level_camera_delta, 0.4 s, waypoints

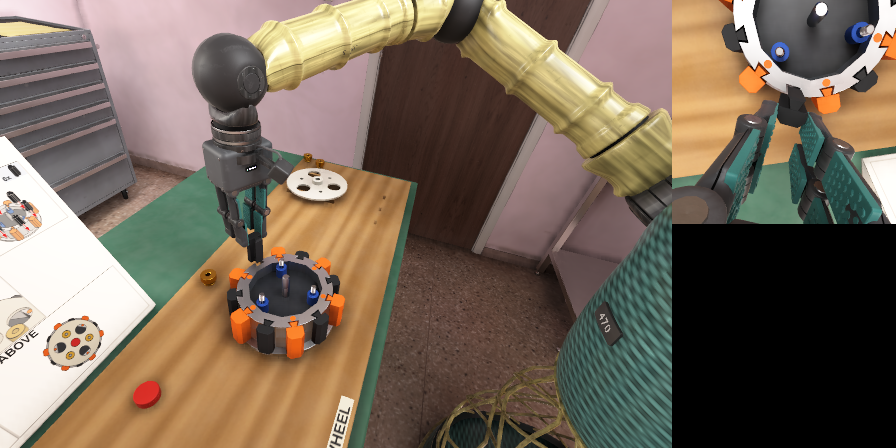R -113 334 416, 1 100 0, -69 0 -73, 22. Camera 463, 6 60 80, 99 -10 0

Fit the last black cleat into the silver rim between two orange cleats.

R500507501500499500478
